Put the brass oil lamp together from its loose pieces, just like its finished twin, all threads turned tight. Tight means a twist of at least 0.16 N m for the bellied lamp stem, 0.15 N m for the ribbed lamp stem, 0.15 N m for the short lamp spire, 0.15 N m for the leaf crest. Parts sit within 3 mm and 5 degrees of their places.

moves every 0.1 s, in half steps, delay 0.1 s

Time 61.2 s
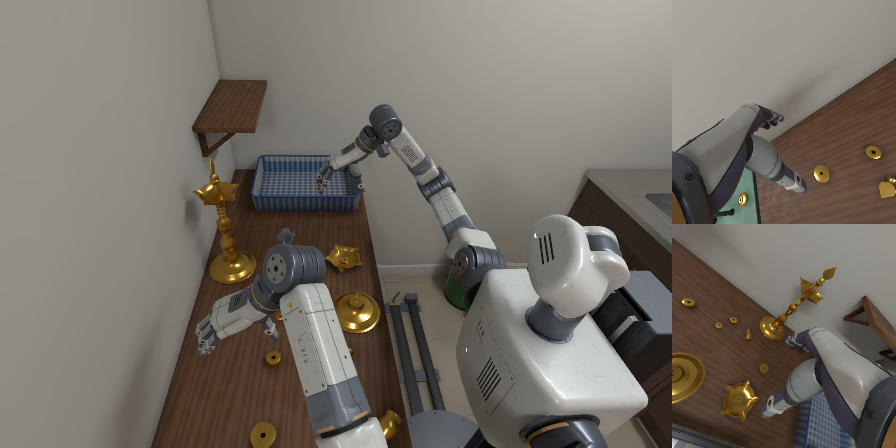C540 R512646464500600500400500495096t515488623i521606624m504606625r487607622l472604602e588657488 L464648346500600500600500505096t515512623i521394624m504394625r487393622l472396602e522633278

hold
R500496500 L500496500
R500488500e500488500 L500488500e500488500
R500476500e500476500 L500476500e500476500
R500464500e500466500 L500464500e500464500
R500454500e500454500 L500456500e501458502
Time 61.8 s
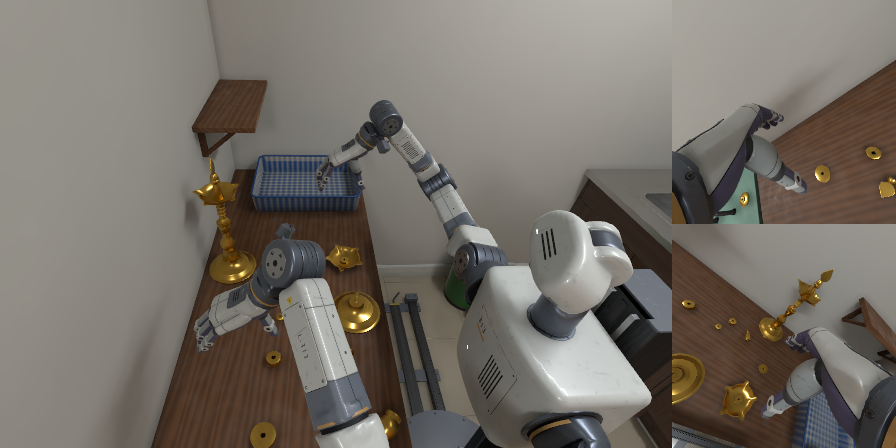C540 R512641464500600500400500495096t515488623i521606624m504606625r487607622l472604602e588652488 L464643345500600500600500505096t515512623i521394624m504394625r487393622l472396602e522628278

R500446500e503444501 L501446502e502450504
R500448500e503446501 L502446499e501450502
R500454500e500454500 L502452499e500454500
R500454500e500456500 L500456500e500456500
R500454500e500454500 L498456501e500454500
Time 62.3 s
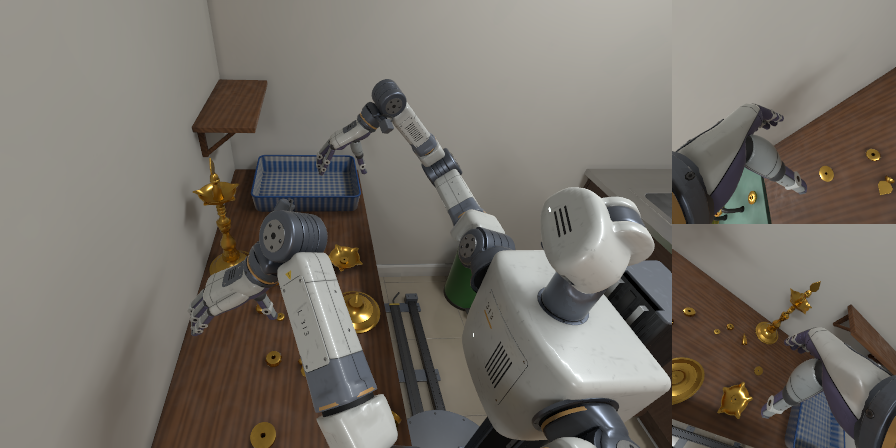C540 R512628464500600500400500495096t515488623i521606624m504606625r487607622l472604602e588638488 L464630346500600500600500505096t515512623i521394624m504394625r487393622l472396602e522616278

R500456500e500456500 L500454500e500454500
R500456500e500456500 L500454500e500454500
R500458500e500458500 L500456500e500458500
R500460500e498462501 L500460500e499460498
R500458500e498460501 L500460500e499458498
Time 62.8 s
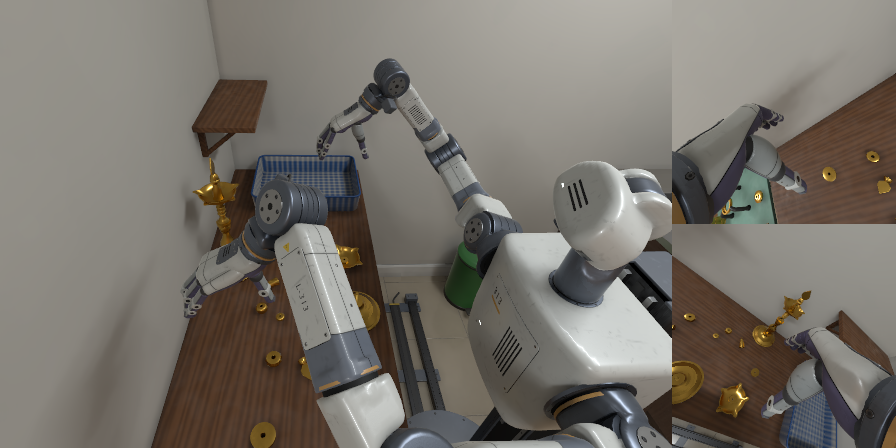C540 R512616464500600500400500495096t515488623i521606624m504606625r487607622l472604602e588627488 L464618346500600500600500505096t515512623i521394624m504394625r487393622l472396602e522604278

R500456500e500456500 L500458500e500456500
R500456500e500456500 L500456500e500456500
R500454500e500454500 L500454500e500454500
R500456500e500456500 L500456500e500454500
R500460500e498462501 L500460500e499458498
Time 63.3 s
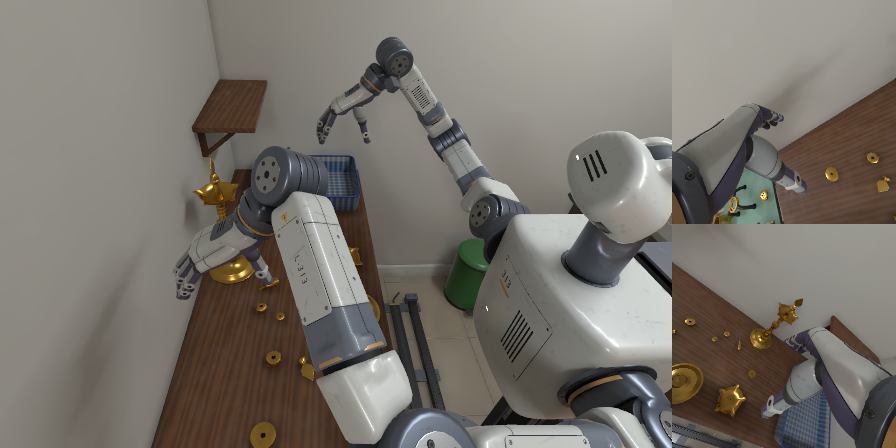C540 R512604464500600500400500495096t515488623i521606624m504606625r487607622l472604602e588615488 L464607346500600500600500505096t515512623i521394624m504394625r487393622l472396602e522592278

R500472500e496476500 L500472500e498466496
R500484500e496486500 L500484500e498478496
hold
hold
hold
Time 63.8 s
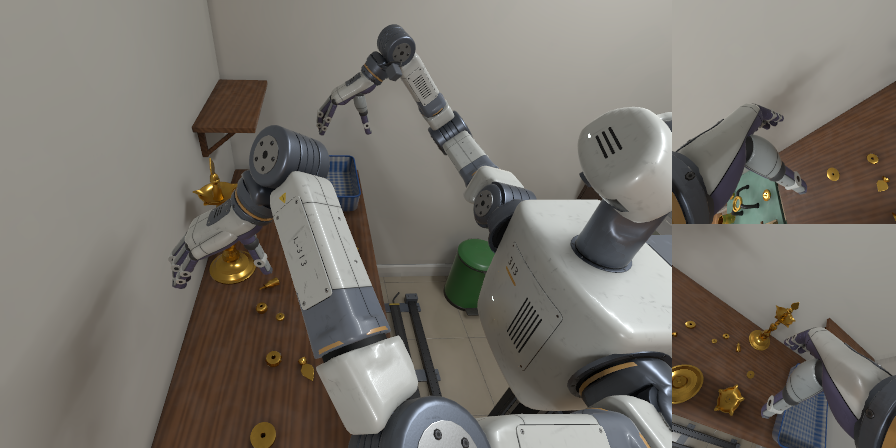C540 R512601464500600500400500495096t515488623i521606624m504606625r487607622l472604602e587612488 L464603346500600500600500505096t515512623i521394624m504394625r487393622l472396602e522588278

hold
L500498500
B500498500
B500491500
B500479500
B500467500
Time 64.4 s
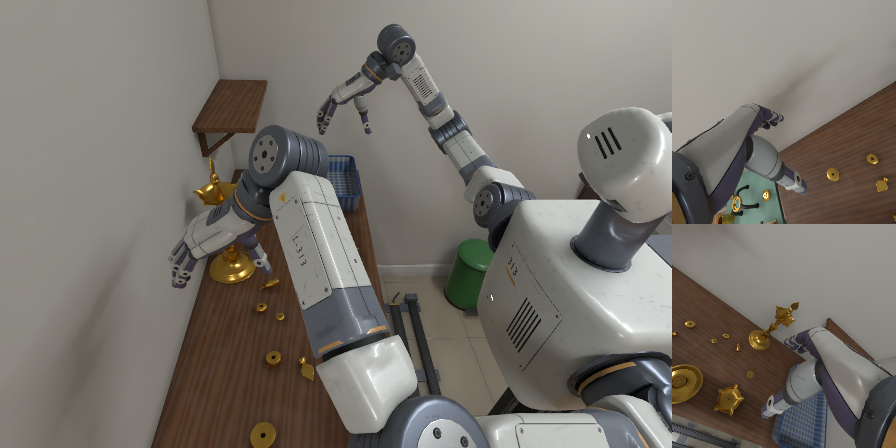C540 R512600465500600500400500495096t515488623i521606624m504606625r487607622l472604602e587612491 L464603347500600500600500505096t515512623i521394624m504394625r487393622l472396602e522588281

B500456500
B500448500
B500441500
B500437500
B500435501
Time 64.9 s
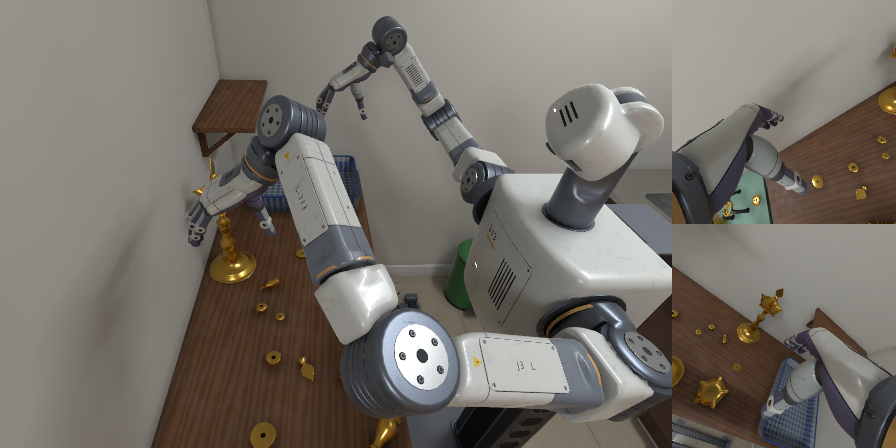C540 R510600493500600500400500495096t515488623i521606624m504606625r487607622l472604602e586612520 L462603374500600500600500505096t515512623i521394624m504394625r487393622l472396602e520588310

B500434501
B500435500
B499439500
B499445500
B500452500
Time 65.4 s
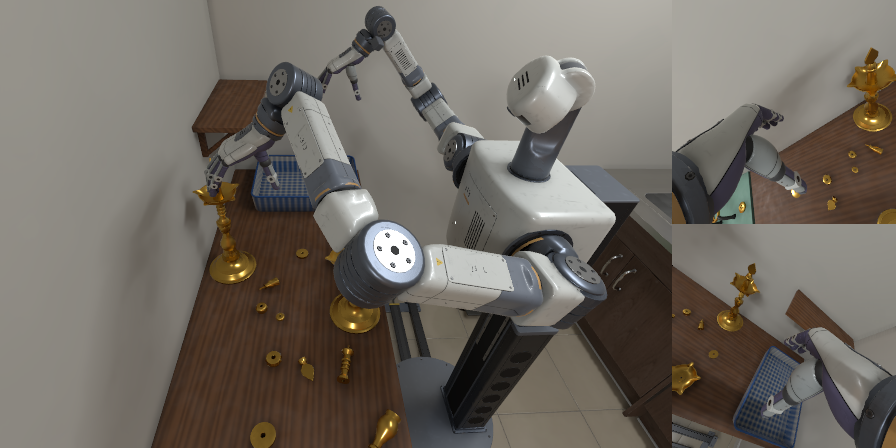C540 R508601527500600500400500495096t515488623i521606624m504606625r487607622l472604602e584612553 L461603409500600500600500505096t515512623i521394624m504394625r487393622l472396602e519588343

B500462500
B500473500
B500485500
hold
hold
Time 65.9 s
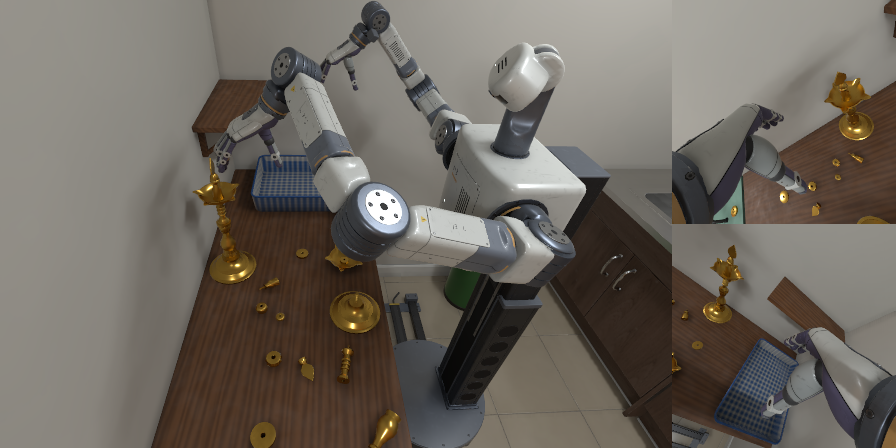C540 R507601543500600499400500495096t515488623i521606624m504606625r487607622l472604602e583612566 L460603425500600500600500505096t515512623i521394624m504394625r487393622l472396602e518587356

hold
hold
hold
hold
hold
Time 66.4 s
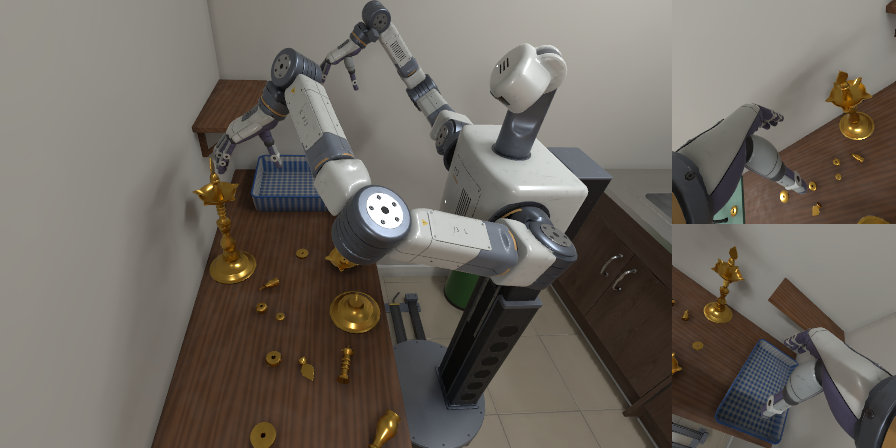C540 R508600541500600500400500495096t515488623i521606624m504606625r487607622l472604602e583612566 L460603423500600500600500506096t515512623i521394624m504394625r487393622l472396602e518588355

hold
hold
hold
hold
hold
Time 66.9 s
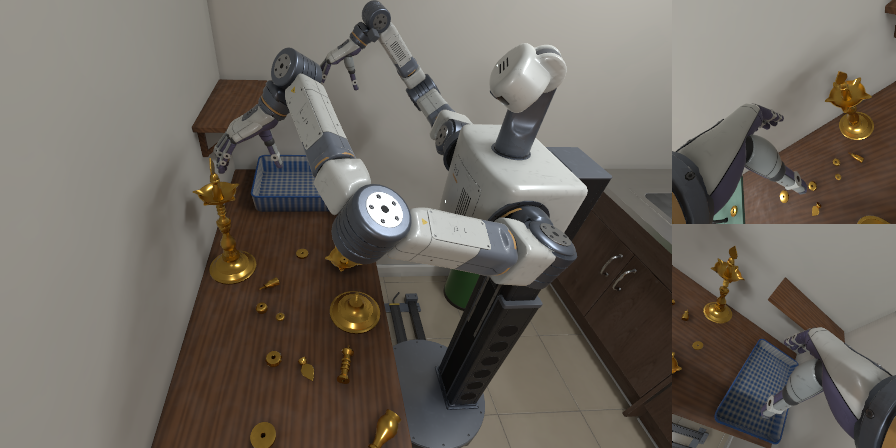C540 R508600542500600500400500495096t515488623i521606624m504606625r487607622l472604602e583612566 L460603423500600500600500506096t515512623i521394624m504394625r487393622l472396602e518588356

Li501500500r500516501l500505502
Li502500500m501500500r500544493l502529507
Li502500500m502500500r502562465l506558491
Lr503549448l507559463
Lr502521456l505534455
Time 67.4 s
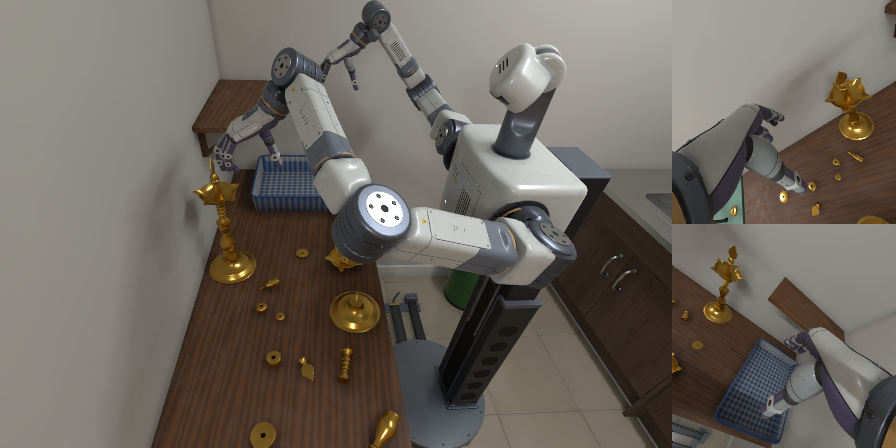C540 R508600542500600500400500495096t515488623i521606624m504606625r487607622l472604602e583612566 L460603423500600500600500506096t515512623i523395624m505394625r488450602l475442604e518587356

Lr501504480l501507468
Ll500499487
Lr500500498
Lr500500496l500500497
Ri501500500m501500500r500484501l500495502 Lr500500498l500500498
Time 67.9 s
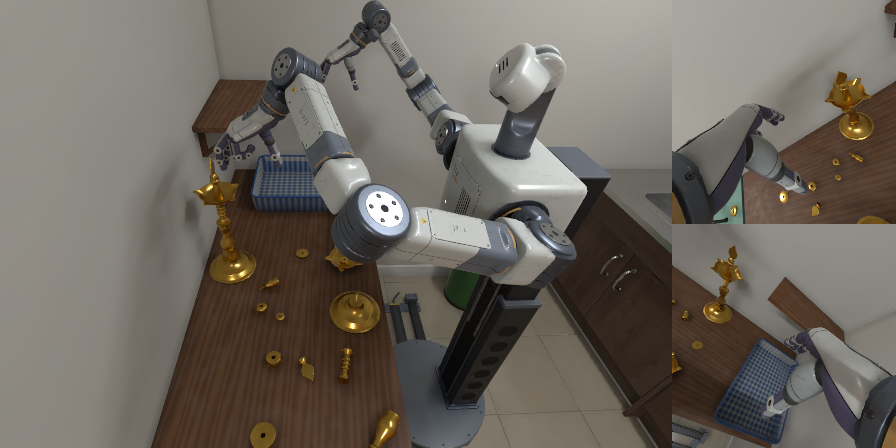C540 R508600542500600500400500495096t515488623i521606624m504606625r487607622l472604602e583612566 L460603423500600500600500505096t515512623i523394624m506394625r490460569l479461561e518587356

Ri502500500r500456492l502471507 Lr500500498
Rm502500500r502438465l506442491
Ri502500500r503452448l507441463
Rr503478457l505466455
Rr501496479l501493468
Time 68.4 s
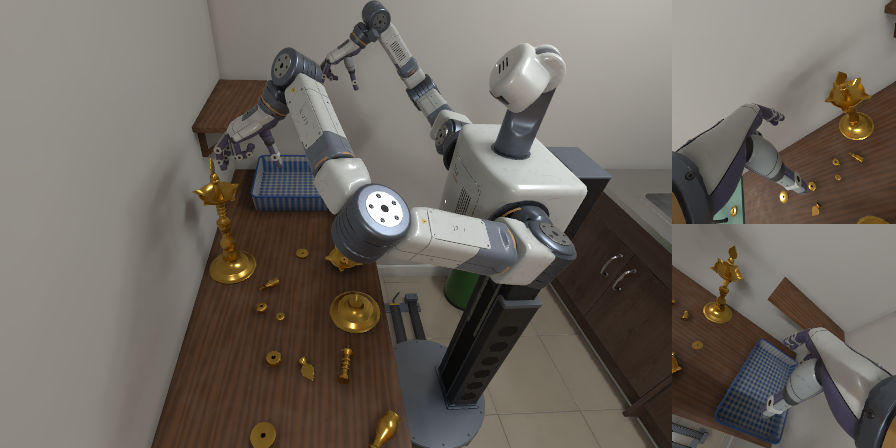C540 R508600542500600500400500495096t515488623i523605624m506606625r490541580l479540583e583612566 L460603424500600500600500505096t515512623i523394624m506394625r490460567l479461560e518587356

Rl500501489
Rr500500496l501500495 Lt500497501i501504501m500504500
Rl500500496 L500510491500502500500t500488501i501515501m500512500
Rr500500498l500500498 L501524479500504500500m500512500
Rr500500499l500500499 L505550458500510500500t500490501i500504500m500505500
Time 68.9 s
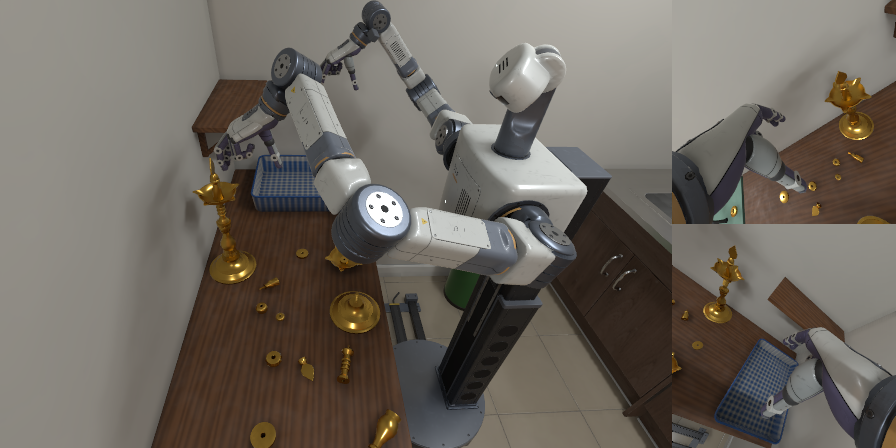C540 R508600542500600500400500495096t515488623i524605624m506606625r490540567l479539561e583612566 L460603423500600500600500505094t515508624i524400626m506398625r490460567l479461560e518588355

L506572438500516500500t500491501i499502500m500504500r500500499l500500499
L505588422500518500500t500497500i500501500l501500500
L507594417500520500500t500492500i500505500m500505500
L510596418500520500500t501479499i499511500m500511499r500500497l500499498e535566404
L511598420502520499500t500502500i500499500m500501500r500499500l500500501e544562406
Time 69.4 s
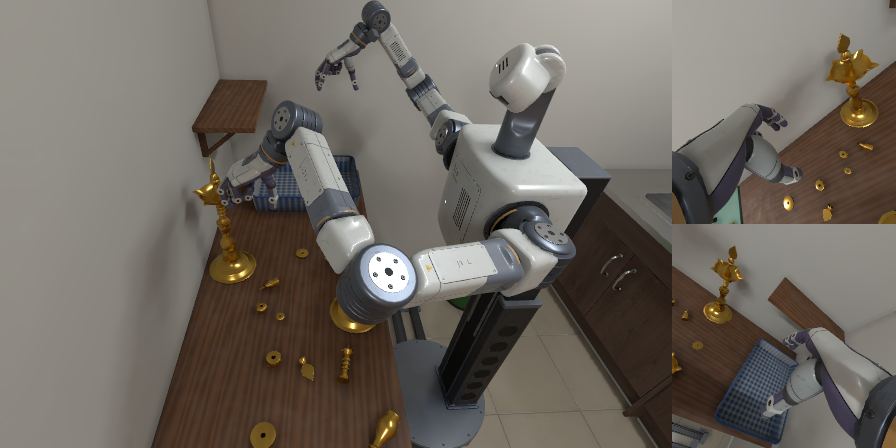C540 R508600542500600500400500495096t515488623i524605624m506606625r490540566l479539560e583612566 L462625405500600500599500490069t515493625i524410626m506409625r490460566l479461559e523606330

L508598419499520498500i500497500r500500501l500500501e550560413
L508598419499520498500e553558424
L508596419500520500500e559552428
L508596419500520500500
L508596419500520500500
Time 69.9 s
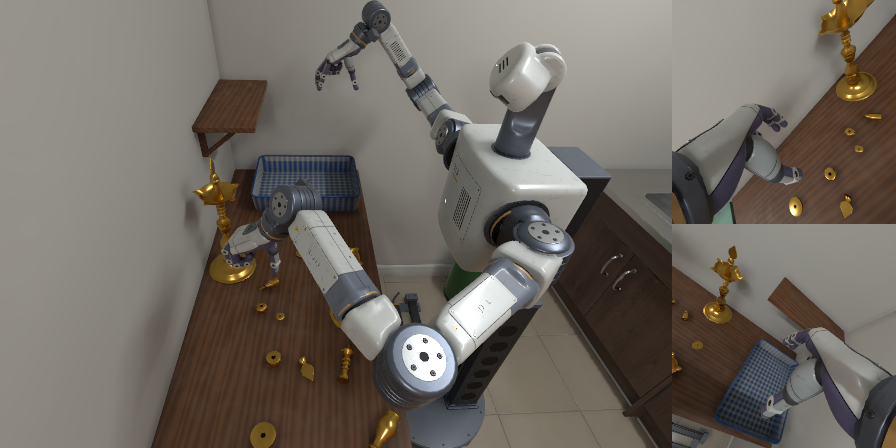C540 R508601542500600500400500495096t515488623i524605624m506606625r490540566l479539560e583612566 L464650384500600500596500472073t515497625i524410626m506409625r490460566l479461560e537620309

L508596419502520499500
L508596419502520499500
L509598416500520500500
L507598417500520500500
L508596419500520500500e547516473
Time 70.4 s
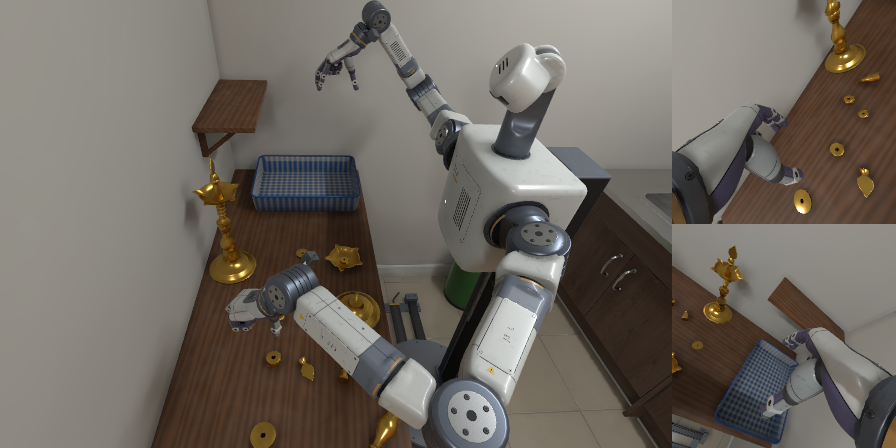C540 R508600542500600500400500495096t515488623i524605624m506606625r490540566l479539560e583612566 L466676362500600500589500454073t515497625i524410626m506409625r490460566l479461560e553630298

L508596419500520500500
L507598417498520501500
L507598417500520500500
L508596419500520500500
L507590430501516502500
